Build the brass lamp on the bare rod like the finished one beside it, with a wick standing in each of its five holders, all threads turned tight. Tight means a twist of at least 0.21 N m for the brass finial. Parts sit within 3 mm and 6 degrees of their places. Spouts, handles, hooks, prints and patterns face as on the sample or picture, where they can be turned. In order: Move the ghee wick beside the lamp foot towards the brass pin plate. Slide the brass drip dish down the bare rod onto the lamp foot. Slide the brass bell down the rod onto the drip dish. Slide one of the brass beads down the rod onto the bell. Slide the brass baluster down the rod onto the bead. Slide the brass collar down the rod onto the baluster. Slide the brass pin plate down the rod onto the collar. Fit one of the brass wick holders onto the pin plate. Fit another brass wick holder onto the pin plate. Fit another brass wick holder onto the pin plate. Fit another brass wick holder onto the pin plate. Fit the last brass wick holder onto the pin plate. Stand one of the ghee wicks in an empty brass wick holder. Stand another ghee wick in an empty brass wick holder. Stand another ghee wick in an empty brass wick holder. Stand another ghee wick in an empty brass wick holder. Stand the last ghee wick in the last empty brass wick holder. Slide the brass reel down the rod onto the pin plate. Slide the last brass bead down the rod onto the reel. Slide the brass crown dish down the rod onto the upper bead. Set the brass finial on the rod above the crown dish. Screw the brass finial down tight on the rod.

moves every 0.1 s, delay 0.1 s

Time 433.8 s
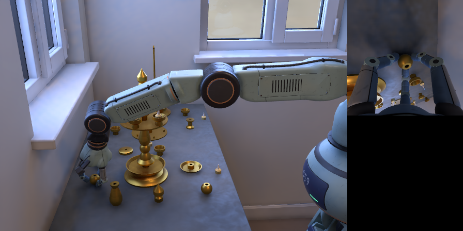C523 R438658488482596522439471574034t500476647i520512647m476514647e532573469

Ri494497497m507495497
Rt500505498i493496497m507496497
Rt500506498i492495497m508495497
Rt500507498i491495497m510495497
Ri491495496
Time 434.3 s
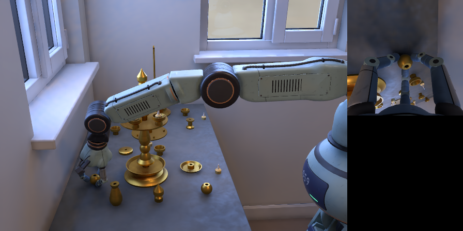C523 R438658489482596522439471574031t500477646i519511646m478513646e532573469

Rt500508497m510494496
R500499500i490494496
R500497500m511494496
R501488499
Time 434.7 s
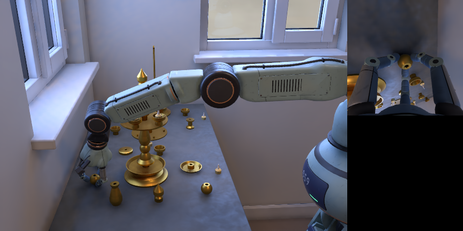C523 R438658489482596522439471574030t500478646i519511646m478513646e532573469

R502477498i490494495
R504465497t500510496i488493494m512493495
R506455497i487493494m513493494
R507450497
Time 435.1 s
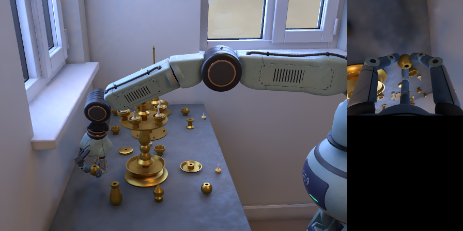C523 R439646488481596522439471574030t500478646i519511646m478513646e533562469

R507448498
R508448499
R509448500
R510448502
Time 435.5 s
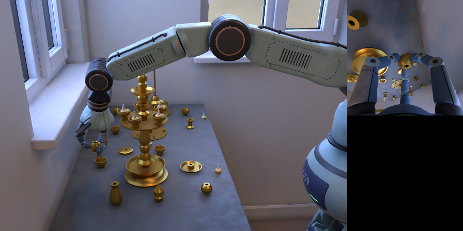C523 R443621487481596522439471574030t500478646i519511646m478513646e538537468

R510450505499500499500
R512449508498500498500
R514451512497500497500
R516454518496500497500
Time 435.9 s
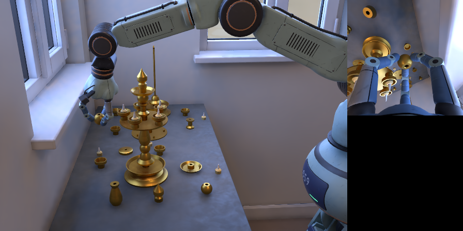C523 R448599490483597519438474574030t500478646i519511646m478513646e544525470

R517457525496500497500
R517463533496500496500
R516469539496500496500
R514474542496500496500
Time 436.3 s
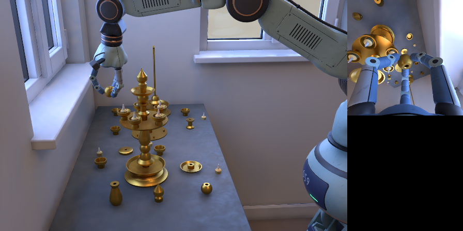C523 R455585501487598514437481575030t500478646i519511646m478513646e548520475

R515478542496500496500
R525485539496500495500
R536492534495500495500
R543498527495500496500
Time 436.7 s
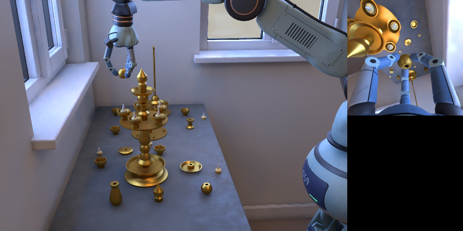C523 R464577518493600507436490576030t500478646i519511646m478513646e550520485

R546502523496500496500
R547504519497500496500
R544504516497500497500
R535503512498500498500
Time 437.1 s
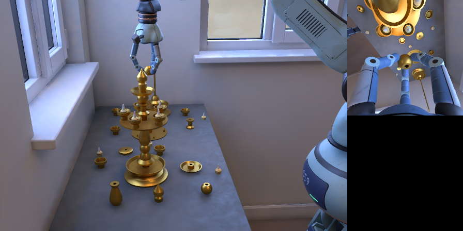C523 R484578528498600501436498576030t500478646i519511646m478513646e561507490

R523502508
R512501504500500499500
hold
hold
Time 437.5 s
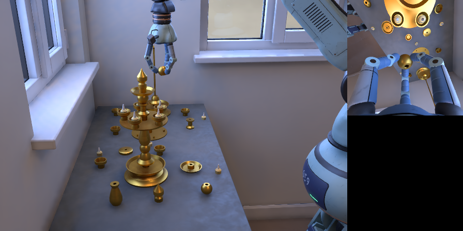C523 R493579531499600500436500576030t500478646i519511646m478513646e568501490

hold
hold
B500498500
B500495500
B500491500
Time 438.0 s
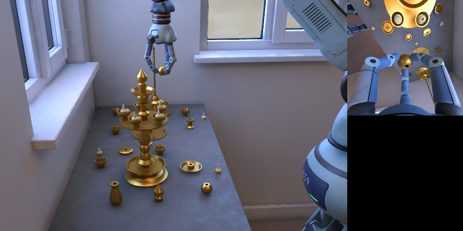C523 R493579531500600500436500576030t500478646i519511646m478513646e568501491

B500488500
B500484500
B501481500
B501478500
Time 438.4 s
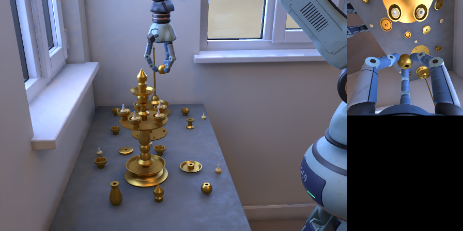C523 R493579536500600500436500577030t500478646i519511646m478513646e568501495

B500474500
B500472500
B501470500
B501468500
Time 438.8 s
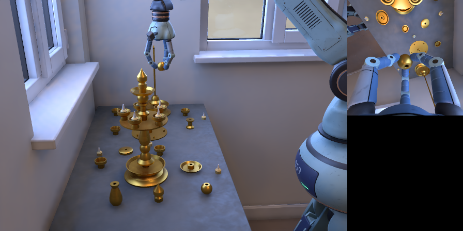C523 R492579549500600500436500577030t500478646i519511646m478513646e567501509

Rt500511495i488494494 B500466500
B500463500
B501462500
B501462500
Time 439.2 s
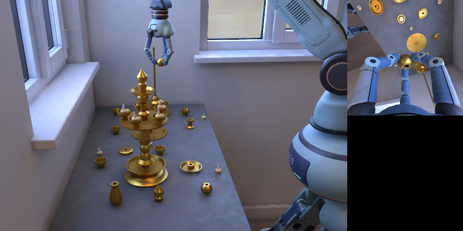C523 R491579562500600500436500577030t500478646i519511646m478513646e566501521

B501463500
B501462500
B500461500
B500462500
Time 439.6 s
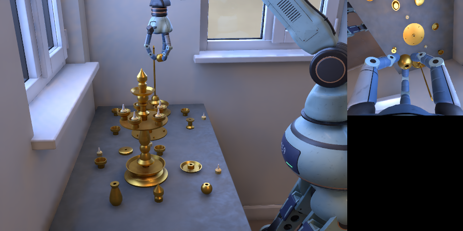C523 R489579578500600500436500577030t500478646i519511646m479513646e565501538

B501463500
B501464500
B501466500
B500468500
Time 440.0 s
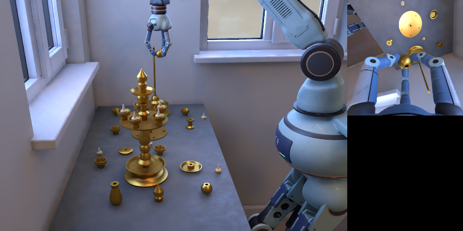C523 R488579595500600500436500577030t500478646i519511646m479513646e564501554

B500470500
B500471500
B501475500
B501477500
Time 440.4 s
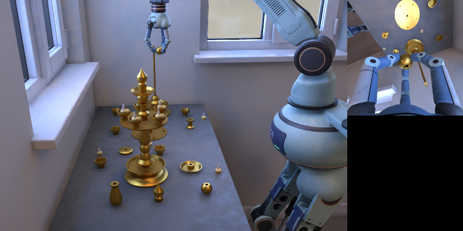C523 R488579609500600500436500577030t500478646i519511646m479513646e563501568

B500480500
B500484500
Rt501510496m514493494 B500487500
B500491500
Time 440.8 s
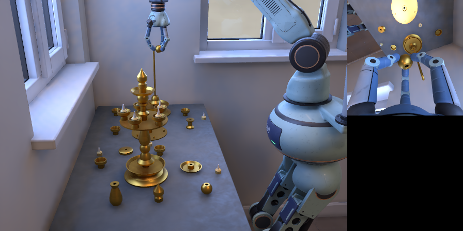C523 R487579618500600500436500577030t500478646i519511646m479513646e562501578

B500494500
hold
hold
hold
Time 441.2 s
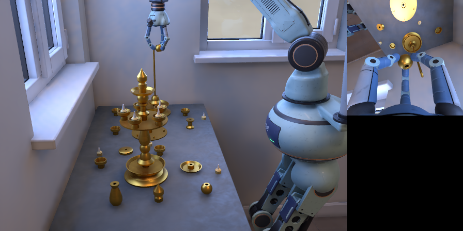C523 R487579620500600500436500577030t500478646i519511646m479513646e562501579

hold
hold
R505495507501498502500
R509491514503495504500
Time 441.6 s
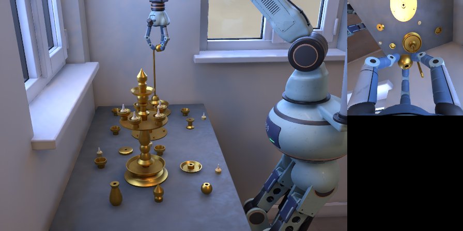C523 R487579620499600500435500576030t500478646i519511646m479513646e563500579

R510486521506492507500
R507485525507490508500
R498486525508489509500
R488489523509489509500
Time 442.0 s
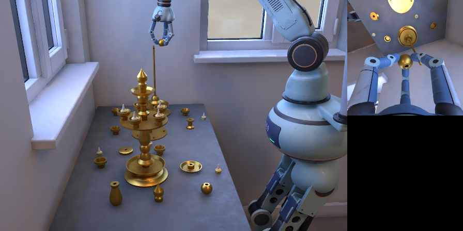C523 R490573630488599508427486567030t500478646i519511646m479513646e569495579

R481494516508491507500
R479499507506494506500
R485501502504496504500
R494500500t501510496i487494494
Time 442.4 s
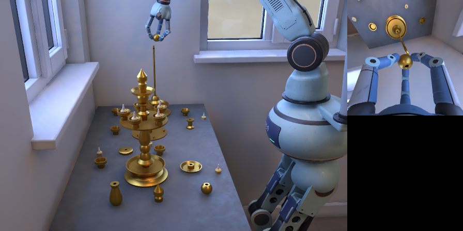C523 R483571636478596515422473556030t500478646i519511646m479513646e569496580

hold
hold
hold
R499500500
R499501500501500500500
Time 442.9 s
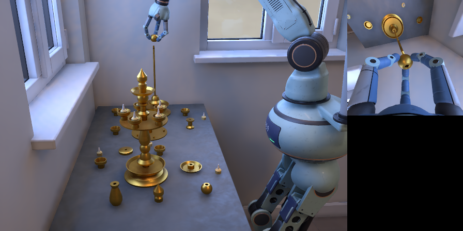C523 R481571636476596517422471555030t500478646i519511646m479513646e568497580

R499503501502500500500
R499504501
R499505501501500500500
R499505501
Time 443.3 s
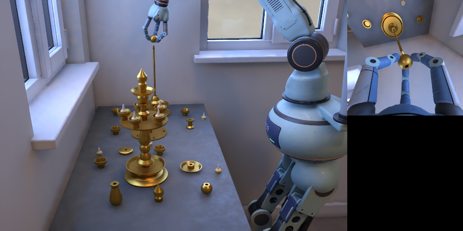C523 R480573637476595518422470554030t500478646i519511646m479513646e567497580

R500505500501500500500
R500505500
R500504500
R500504500
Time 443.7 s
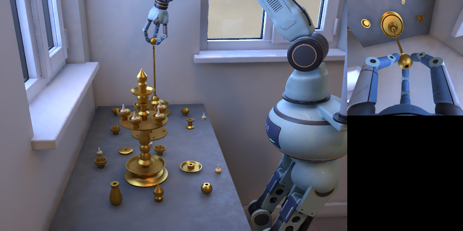C523 R480575637476595520422469554030t500478646i519511646m479513646e567497580

R500505500
R500505500
R500506500
R500508500
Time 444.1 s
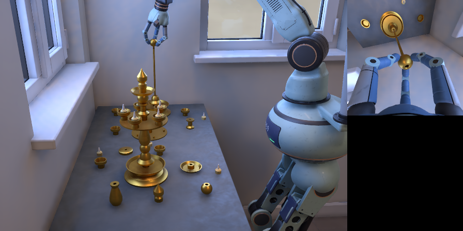C523 R480576637476595520422469554030t500479646i519511646m479514646e567497580

R500500500500500500500t501509496i487495495m512492494
hold
Rt501509496i485494494
hold
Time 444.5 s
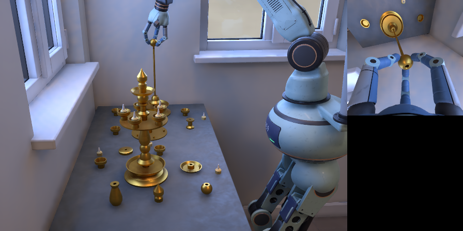C523 R480577637476595520422469554030t500479646i519512646m479513646e567497580

hold
hold
hold
R500500499499500499500
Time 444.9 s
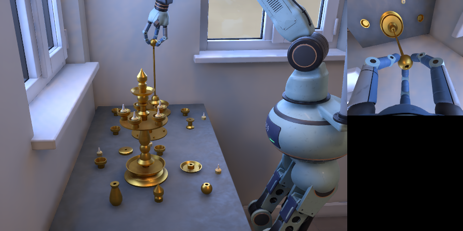C523 R480577637476595520422469554030t500479646i518512646m478513646e567497580

hold
R500501500499500499500
R500503500
R500505500
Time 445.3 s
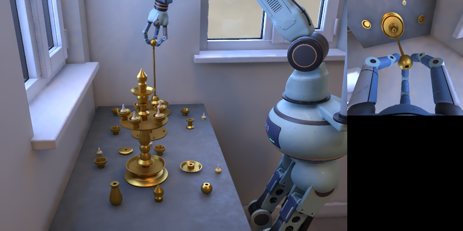C523 R480577637477595519421470554030t500479646i518512646m478513646e566498580

R500506500t501509496i488493494m514494494
R499507500t501509497i489493495
R499500500
hold
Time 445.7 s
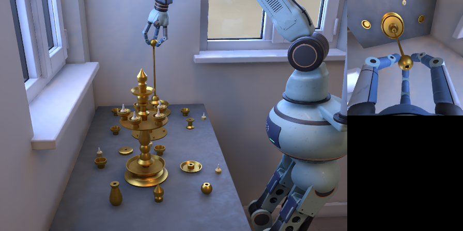C523 R480577636477595519421470554030t500479646i519512646m479514645e567498580

R499500501t501509496i486493493m513493495
hold
hold
Rt501509496i487494495
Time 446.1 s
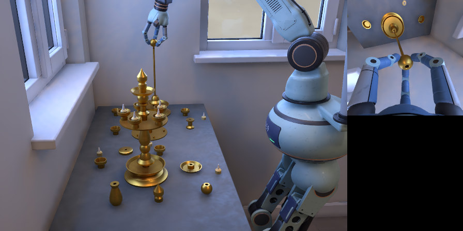C523 R480577637477596519421470554030t500479646i519512646m478514645e566498580

hold
R500500500501500500500
R500501500t501509496i486492493
R500503500
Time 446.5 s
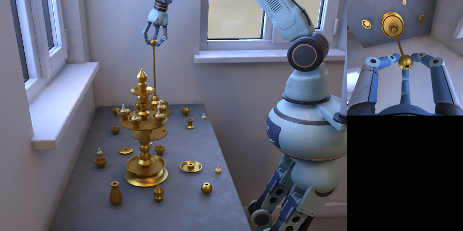C523 R480577637477595519421470554030t500479646i519512646m478514645e566498580

R500504500
R500505500t501509496i488494495
R500507500
R500508500
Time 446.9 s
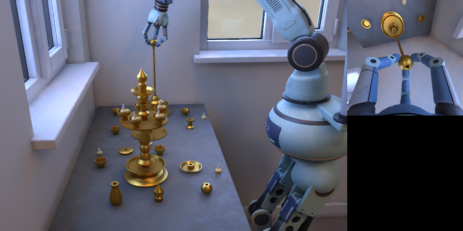C523 R480577636476595520421469554030t500480645i519512646m479514645e567498580

R499500500500500500500
R499498501
Rt501508497i484493493m513493495
hold
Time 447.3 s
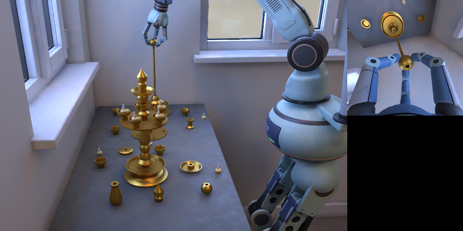C523 R480577637477595520421469554030t500480645i520512646m478514646e567498580

hold
Rt501508497i486493494
R500498500
R500495500
R500491500
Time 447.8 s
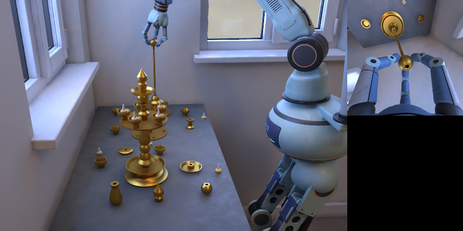C523 R480577637476595520421469554030t500479646i519512646m478513646e567498580

R501489500
R501489499
R501490499
R501492499
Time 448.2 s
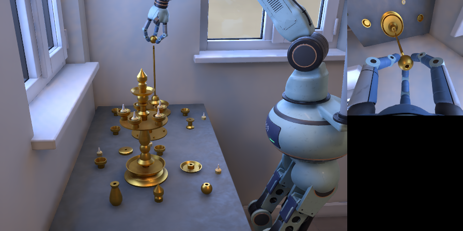C523 R480573636476595520421469554030t500479646i519512646m478513646e568497579

R502495499
R502499499t501508497m514495495
hold
hold
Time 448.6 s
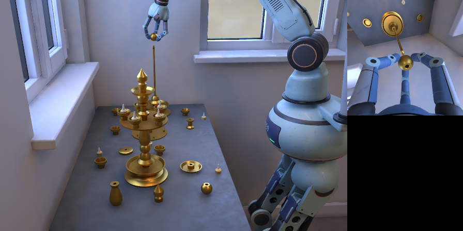C523 R481571636476595520421469554030t500479646i519512646m478514646e568496579

hold
R500500500499500500500
hold
R500500500498500500500
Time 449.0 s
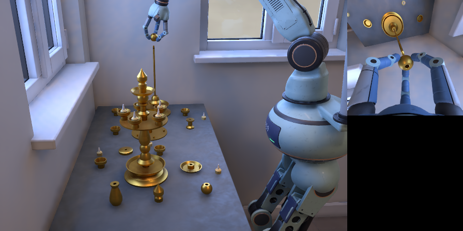C523 R481571636476595519421470554030t500479646i519512646m478514646e568496579

R500500501498500500500
R500501501498500500500
R500500501498500500500
R500500501498500500500
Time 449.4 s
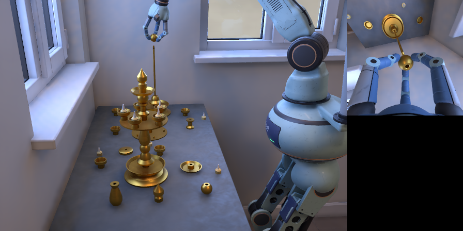C523 R481572636476596516421471555030t500479646i519512646m478514646e568497580

R500500501498500500500
R500501500498500500500
R500501500498500500500
hold
